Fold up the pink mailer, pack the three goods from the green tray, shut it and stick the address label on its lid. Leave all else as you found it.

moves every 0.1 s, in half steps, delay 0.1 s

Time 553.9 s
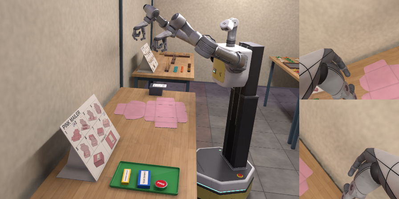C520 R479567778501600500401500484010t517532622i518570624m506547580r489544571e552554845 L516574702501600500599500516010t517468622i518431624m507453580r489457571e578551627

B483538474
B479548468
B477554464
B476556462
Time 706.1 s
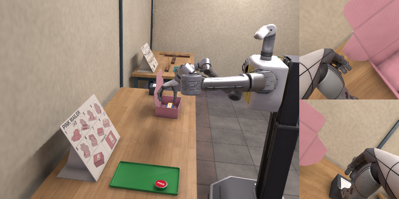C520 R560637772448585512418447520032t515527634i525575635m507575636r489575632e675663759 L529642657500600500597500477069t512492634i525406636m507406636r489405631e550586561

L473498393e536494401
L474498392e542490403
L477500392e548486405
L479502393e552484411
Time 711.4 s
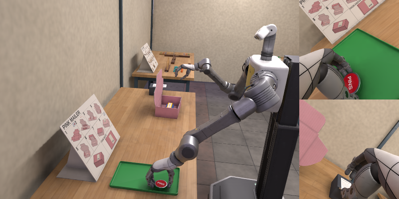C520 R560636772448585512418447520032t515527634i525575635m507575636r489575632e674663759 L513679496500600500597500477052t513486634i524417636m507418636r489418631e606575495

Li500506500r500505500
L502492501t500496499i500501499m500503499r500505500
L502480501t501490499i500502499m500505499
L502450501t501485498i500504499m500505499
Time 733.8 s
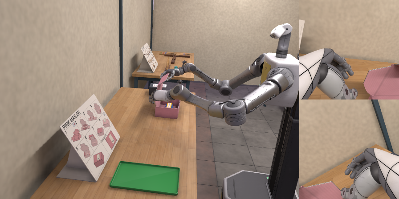C520 R530640763447544428420501560032t515527634i525575636m506575635r489576631e657656768 L513640653493563577599511500033t515474634i525425635m506425635r488424631e602616548

L480498525529480490500
L488500534525482492500
L495500537518486494500
L500500526
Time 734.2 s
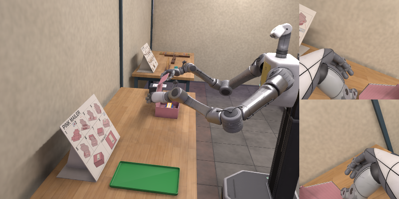C520 R530640763446545428420501560032t515527634i525575636m506575635r489576631e657656768 L507640658486548587599501516033t515474634i525425635m506425635r488424631e603630556

L502500510503498500500
L503496500
hold
hold
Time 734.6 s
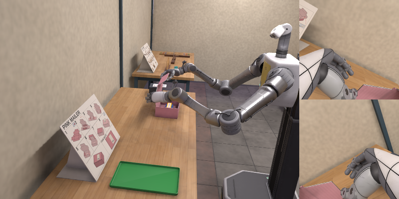C520 R530640763446545428420501560032t515527634i525575636m506575635r489576631e657656768 L507640661484544588598499519033t515474634i525425635m506425635r488424631e603634560

hold
R495498496501496506500 L512500494501496506500
R489498491501492511500 L520500491502492510500
R490498474 L521500509502494507500
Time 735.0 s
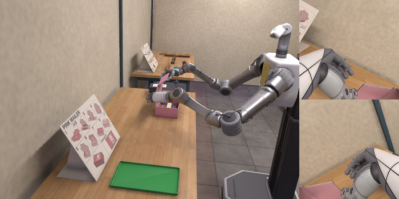C520 R529640762447543427418498558032t515527634i525575636m506575635r489576631e657656767 L509640660479543588598502522033t515474634i525425635m506425635r488424631e606638560

R491498460t500501500i500497500m500499500r500499500 L516498534502498504500t500499500i500502500m500502500r500502500e497520529
R492498455t501504500i500494500m500495500r500496500 L510498544t501496500i500505500m500505500r500505500
R494498457i500494500 L510498542i500505500m500505500
R498498468t501504500i500494500m500495500r500496500 L509498530t501496500i500505500m500505500r500505500
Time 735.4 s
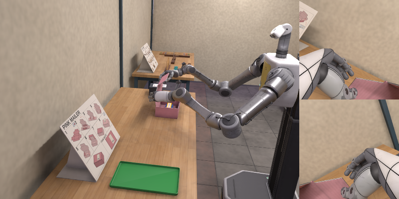C520 R527640755447542427418497557026t515529634i525571636m506572635r489573631e655657764 L510640667478542588597504523027t515472634i525429635m506428635r488428631e605641564

R499498479t501503500i500494499m500495500r500496500 L506498521t500497500i500505500m500505500r500505500
R500498490t500503500i500494499m500495500r500496500 Lt500497500i500505500m500505500r500505500
Rt500503500i500495500m500495500r500496500 L503498503t500497500i500505500m500505500r500505500
Rt501503500i500496500m500495500r500496500 Lt501497500i500505500m500505500r500505500
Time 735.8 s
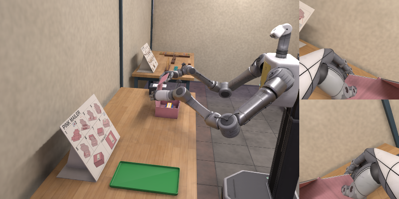C520 R527640751447542427418497557014t516533634i525563635m506565635r489568631e654658761 L511640671478542588597504523016t516467634i525436636m506435635r488434631e605643568

Rt501504500i500496500m500495500r500496500 Lt501496500i500505500m500505500r500505500
Ri500495500m500495500r500496500 Li500506500m500505500r500501500
Rt501504500i500496500m500495500r500495500 L504498501500498500500t501496501i500506500m500505500
R510498498500510500500t501504500i500495500m500495500r500495500 L509498502500490500500t501496501i500505500m500505500
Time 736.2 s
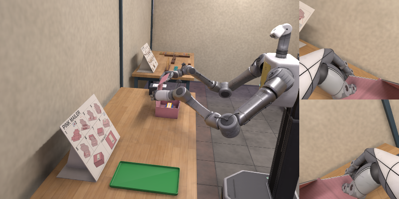C520 R527640751447542427418497557006t516537634i525558635m506560635r489564631e654658761 L511640670478542588597504523007t516464634i525441636m506441636r488437632e605643568

R515498494500520500500i500497500m500496500r500495500 L514498501500482500500t501495500
R519498489499526502500t500506498i499497499m500498499r500499499 L520498501500474500500t501493498i499504498m500503498r500502499
R521500486499530502500t502520492i498491495m500495496r500496498 L524500502503468500500t502480492i497511495m500507496r500503499
R524500483499534502500t504532485i496485492m500491494r500494498 L529500505503466500500t504468485i496517491m499510494r501505498e524546553
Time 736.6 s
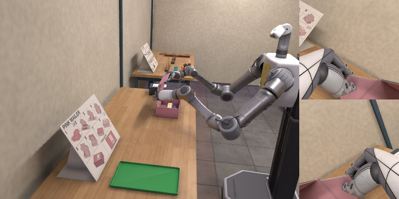C520 R529640750437542435427497569001t517539634i524554635m506557636r489562632e656663755 L514640670465542584593503537001t517461635i525445635m507442636r488437631e607649572

R526500480498534499500t504533484i496484491m499490494r500494498e510530434 L532498508502466501500t504465483i496518491m499512494
R529500474498534499500t503532484i498482491m499489494e511524448 L536500513502466501500t504467483i497519490m499512493r500505498
R527500470497534500500t503531485r500494498e510522449 L536500519501466498500t503467484
R523500465499532502500t503530485e506518445 L535500526501466498500t503468484i497520490m499512494
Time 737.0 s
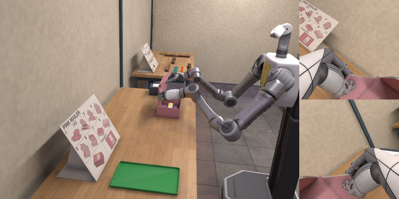C520 R535640747421542455449497586000t517542633i525554635m507556634r488559631e659671739 L520640672444542571579503561000t517458633i523445635m506443635r489440630e613659586

R520500459499532502500t503530485m499490495e501514447 L533500529503466500500t503468484
R515500456497532500500t503530485e495508455 L529500534502468501500t503468484r500501500
R506500454497528500500t503530485m499491496e490500464 L525500539500472500500t503468484m500510495r500501500
R501498457499522502500t503531485e488496480 L520500542500478500500t503468484
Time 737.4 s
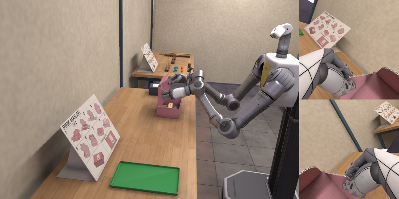C520 R538640741413541472468498595000t517542633i525555635m507555634r488555630e660674731 L525640676430541558565502576000t517458634i524445635m506445634r488442630e615663598

R497498459500514500500t503531485m499493497r500499500e487492494 L515500538500484500500t503467484m500508496r500501500
R493498464500506500500t503531484m499494497e486492504 L510500536t503467483i496520490m500507496
R495500468502500501500t503533484i496482491r500499500e493494512 L508502532502500501500t502467483r500501500
R513514472502496507500t503533484r500499500e520508524 L522514520502504507500t502467484
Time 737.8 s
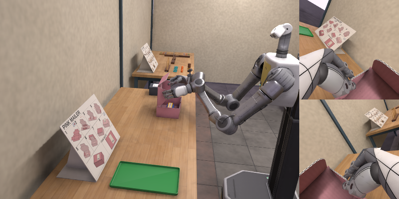C520 R537640735410540482480498598000t517541633i525557635m507556634r488554630e658672730 L527640681423540550555502584000t517459634i525442636m507444635r488443630e616662611

R530528475503494513500t504532484i496479490m499491496e545518536 L538526510503506513500t504467483i495523489m499510495r500501500
R534536476503492513500t504531484r500499500e554520544 L543536507503508513500t504467483
R529540480502492510500t504531484r500499500e549514542 L538540507501508511500t504467483r500501500
R522542482501492508500t503531484m500488494e544512528 L529542508501508508500t504468484m498512494
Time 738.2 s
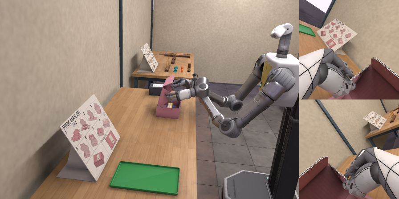C520 R544644733407533484481494598001t517542633i524560636m506558636r488553630e666676735 L534645681420533550554505584000t517458633i525441636m508442636r488444630e620666608

R518544484501492506500t503531485r500499500e541514513 L525544507501508506500t504468484r500501500
R514544483502492504500t503531485r500499500e536514503 L521544506499506504500t504468484
R508542486502492504500t503530485r500499500e532512502 L515542507500506503500t504468484i495526488r500501500
R507532495500494503500t503530485r500499500e525506507 L507532501500506503500t504468484
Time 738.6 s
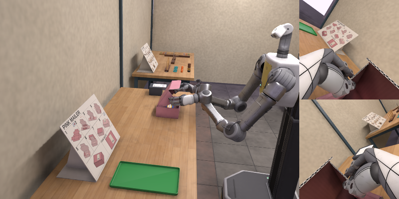C520 R549652732405527484481492598001t517542633i525560636m507558636r488552630e675679738 L539652680418527550554508584000t517457633i525439637m506442636r488445630e626671604

R506520502t502523490i497481492m499490495 L505520494t504468484r500501500
Rt501508497i499494498m499497498 L503510497t504468484
R500504497t500499500i500501500m500501500r500501500 Lt503469484i493526488r500501500
R498502496i499501500r500502500 Lt503469484
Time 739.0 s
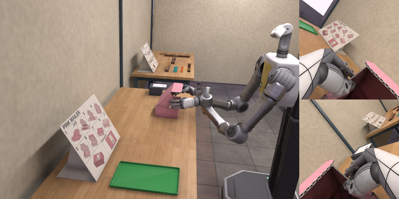C520 R550655733405525483480492598001t517542633i525561636m507558636r488551630e679680738 L539655678418525551554508583000t517457633i527440637m506442636r488446630e628672601

Rt500499500i499501500m500502500 L502502504t503469484r500501500
Rt500499500r500502500 Lt503469484
Rt499497500i500502499m500504500r500504500 Lt503469484i493526488r500501500
Rt499493500i500506499m500508500r500509501 Lt504469484r500501500
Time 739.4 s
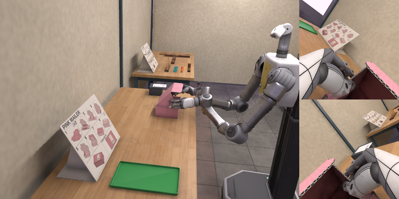C520 R550655733405526481479492597006t517540633i524564637m507561636r488554630e679680739 L539655679418525551555508583000t517457633i527441637m506443635r489447630e628672600

Rt498490501i500510499m500510500r500515501 Lt504469484
Rt498489501i500511498m499510500r500511501 Lt503469484r500501500
Rt499493501r500511501 Lt503469484r500501500
Rt500497500i500501500 Lt503468484m500510495
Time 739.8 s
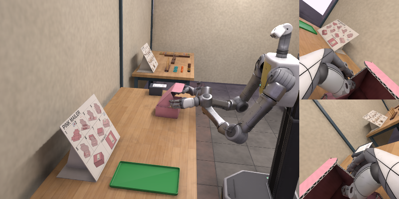C520 R549655733405526481478492597028t515529634i524575635m507572636r488568631e679680739 L539655679418525552555508583000t517457633i525442637m506444635r489448630e628672601

Ri500498501 Lt503468484r500501500
Ri500497501r500502500 Lt503468484
Lt503468483r500501500
Lt503468483r500501500
R504498498 Lt503468484
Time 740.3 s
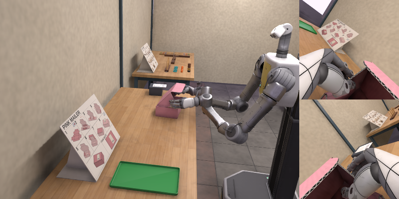C520 R549655733405526481478492597030t515528634i524574636m506574636r488574631e679680739 L539655679419526552555508583000t517457633i525442637m507443635r489450630e628672600

R513498497 Lt503468484r500502499
R526496493 Lt503468484
R547494489 Lt503468483m499509495
R564490490e549512503 Lt503468483
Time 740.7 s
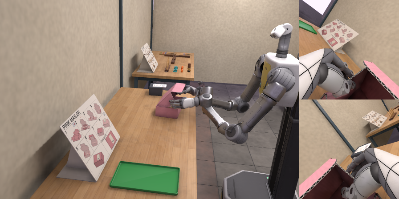C520 R555655732405527481478492597030t515528634i524574636m506574636r488574631e683681738 L539655679419526552555508583000t517457633i525442637m507443635r489451629e628672600

R566484517e551506523 Lt503468484
R554476544t500498501i500502500m500502500r500502500e545498539 Lt503468484
R531458541503496497500t499496501i500504500m500504500r500504500e513490544 Lt503468484
R510442523505492494500t499496500e478482546 Lt503468484
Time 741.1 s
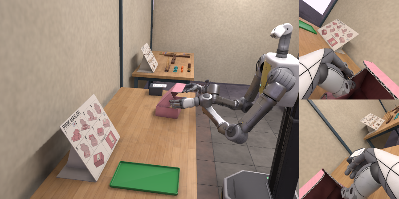C520 R566651737406527481478492597032t515527634i524575636m506575636r488575631e691682742 L539655679419526552555508583000t517457633i525442637m507443635r489452629e628672600

R497438510510486485500e457472560 Lt503468484
R495444506513480477500e450458575 Lt503468484
R496446505516476474500e447448581 Lt503468484
R495448503519476474500e444440578 Lt503468484
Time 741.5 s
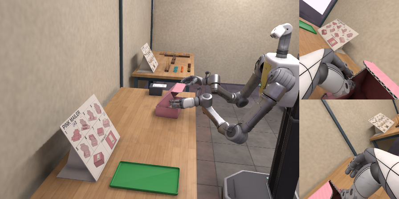C520 R565640739413540472465488593038t514523634i524577636m506578636r488578631e685676755 L539655679419526552556508583000t517457633i525442637m507443635r489452629e628672600

R493448499519476474500e439434572 Lt503468484
R489448494517476473500e436430564 Lt503468484
R486452489517476473500e432428553 Lt503468484
R482456481517476473500e429426543 Lt503468484
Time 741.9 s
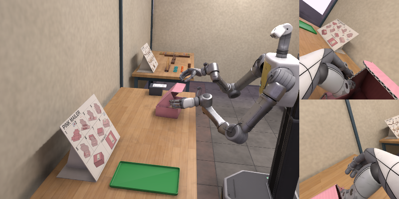C520 R563629738430562464445485582038t514523634i524577636m506578636r488578631e669659773 L539655679419526552555508583000t517457633i525442637m507443635r489452629e628672600

R479462472516476474500 Lt503468484
R477466468516476474500 Lt503468484
R474474466519476474500 Lt503468484
R473478463519476474500 Lt503468484m499509496
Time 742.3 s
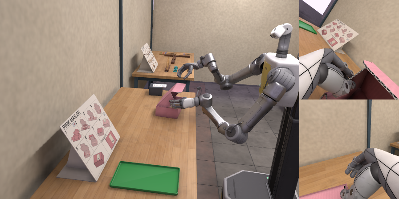C520 R560624733448576462430488571038t514523634i524577636m506578636r488578631e658648777 L539655679419526552555508583000t517457633i525442637m507443635r489452629e628672600

R473482460516476474500 Lt503468484
R473484460516476474500 Lt503468484
R471486459516476474500 Lt503468484
R473488457516476474500 Lt503468484
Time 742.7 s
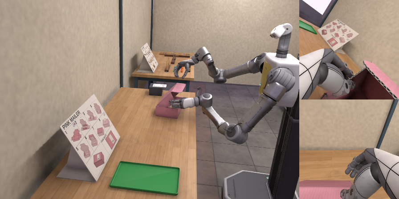C520 R554621725471589465417495556038t514523634i524577636m506578636r488578631e644635776 L539655679419526552555508583000t517457633i525442637m507443636r489452629e628672600

R473490457516476474500 Lt503468484
R473492457517476475500 Lt503468484
R473494457517476475500 Lt503468484
R474494456517476475500e449438461 Lt503468484
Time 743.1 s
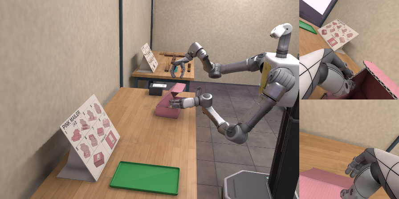C520 R548620715498597475408508538038t514523634i524577636m506578636r488578631e628619768 L539655679419526552555508583000t517457633i525442637m507443636r489452629e628672600

R474496456517476475500e452424467 Lt503468484
R473498457516478474500e456422465 Lt503468484
R474502459514478476500 Lt503468484
R476510460515478479500 Lt503468483
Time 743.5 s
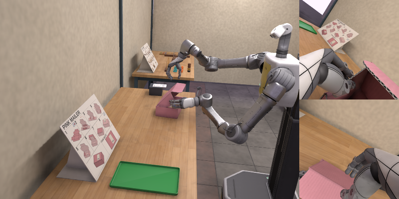C520 R544620708518597486406521525038t514523634i524577636m506578636r488578631e621607762 L539655679419526552555508583000t517457633i525442637m507443636r489452629e628672600

R483528471510484485500 Lt503468484
R491540482505494494500 Lt503468484
R499530494 Lt503468484
R501510498 Lt503468484
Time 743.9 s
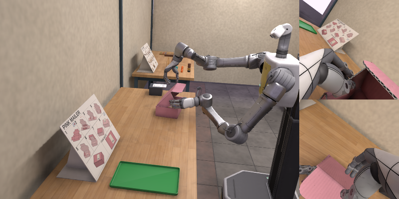C520 R541627703528596495406529518038t514523634i524577636m506578636r488578631e616603753 L539655679419526552556508583000t517457633i525442637m507444636r489452629e628672600

Lt503468484
Lt503468484
Lt503468484
Lt503468484
R510500500500506500500e502494507 Lt503468484
R525502504500516503500e508492522 Lt503468484
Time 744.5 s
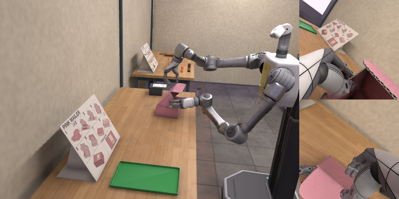C520 R541627702528596494406528519038t514523634i524577636m506578636r488578631e616603754 L539655679419526552556508583000t517457633i525442637m507444636r489452629e628672600

R530512504501516506500e513500528 Lt503468484
R523528500502508510500 Lt503468484
R515536497502502510500 Lt501483493i497513495m499504498
R511534496504500508500 Lt500501500i500501500m500501500
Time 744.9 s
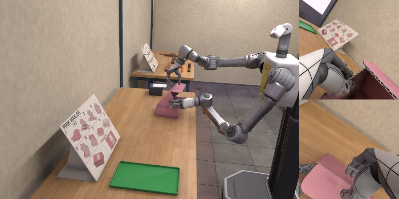C520 R545631703522597493406523527038t514523634i524577636m506578636r488578631e619606759 L539655679419526552556508583000t517457633i525442637m507443636r489452629e628672600

R507522498 Li500499500m500499500r500499500
R504508498500500503500
Rt500501500 Lt500500499i500499500m500499500r500498500
Lm500499500r500498500
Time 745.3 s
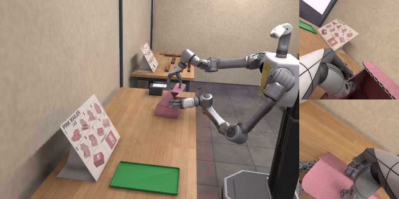C520 R546635703519598495406519528039t514523634i524577636m506578636r488578631e620609760 L539655679419526552556508583002t517459634i525440637m507442636r489451629e628672600

Rm500500499 L507498498t499504500i500494500m500494500r500494501
Rt500502500 L518496497t498509501i500490499m500489500r500491501
L538494492t498512501i500488498m500488499r500486501
L557492484t498511501i500491499m499490500r500483502e527514483
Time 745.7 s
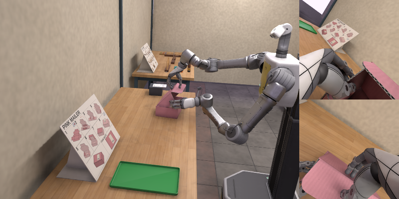C520 R546636703519598494406519528038t514523634i524578636m506578635r488578631e620609760 L542655679419527552556508582016t516466634i525433636m507434636r488443629e631673599

L558486467t499505500m499495500r500486502e526514467
L541482440t500501500i500499500r500492501e523510446
R501500498m500499501 L507482428498506496500t501492500i500505500m500505500r500505500e507496431
L466484434496518489500t501493500r500505500e482478421
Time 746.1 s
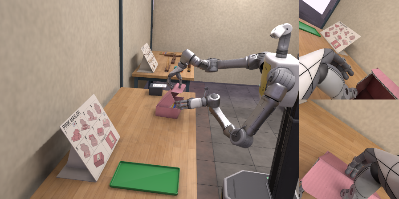C520 R546635703519598494406519528038t514524634i525578636m506578635r488578631e620609760 L551653672419527553556508582030t515473634i525426636m506427636r488427631e635676593

L438486443493526484500t501494500i500506500m500506500r500505500e463462416
L427486444489530481500t501496500i500506500m500506500r500505500e452448413
Rt500499500 L422488453489530481500t501496500i500506500m500506500r500505500e444436419
L417488466491530480500t501496500i500506500m500506500r500505500e436426433
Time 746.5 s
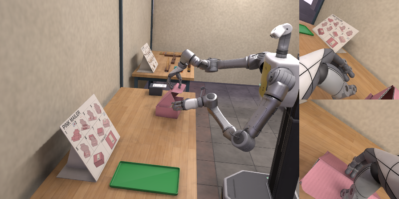C520 R546635703518598494406519528037t514524634i525578636m506577636r488578631e620609760 L539651658435539565572505569013t516464634i525434636m506435636r488435631e626665571

L412492485489530478500t501496500i500506500m500506500r500505500e430420453
L408494503489532478500t501496500i500506499m500506499r500505500e422416476
L410498520489532478500t501496500i500506499m500505499r500505500e420416497
Rt500501500 L412500532489530478500t501496500i500504500r500504500e419414514
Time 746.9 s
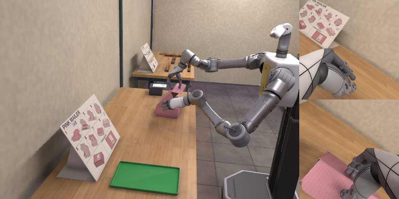C520 R546636702518598495406519528038t514523634i525578636m506577636r488578631e620609760 L523651656455551573585498553002t517460634i525441636m506442636r488441631e615653564

Rm500500499 L416502540489530481500t501496500m500502500e420414533
L423504548489530481500t500499500i499500500m500499500
L431506557489530478500t501491497i499506498m500503499
L442510569489530478500t502479491i497513495m499507497
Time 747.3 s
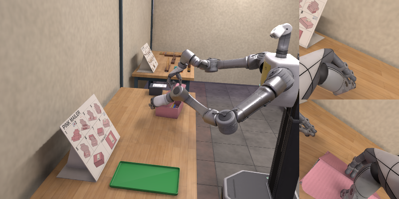C520 R546636702519598495406519528038t514524634i525578636m506577635r488578631e620609760 L506653665481561577594488533000t517457635i525444636m506445635r488445631e599635569

Rm500500501 L460516578488530480500t503476489i497515494m499508497
L479520583488530480500t501486494i498509496m500504498
L497522587489530481500t500496499i498505498m501500500
L511524586489530481500t500501500i499501499m501498501
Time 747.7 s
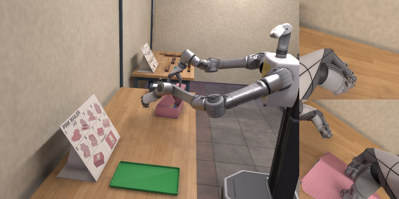C520 R546636702519598494406519528038t514524634i525578636m506578636r488578631e620609760 L497658682512568573596472510000t518453633i526445636m506448634r488445631e586618594

L523526583488528483500m500499501
L533526580488526483500
L541526567492520488500
L548522549
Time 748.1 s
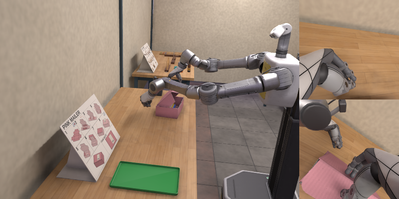C520 R546636702519598494406519528038t514524634i525578636m506578636r488578631e620609760 L503664700536569563591460493000t518455633i526444635m506447635r488445631e585612619

L540514527
Rm500500499 L522504508
hold
hold
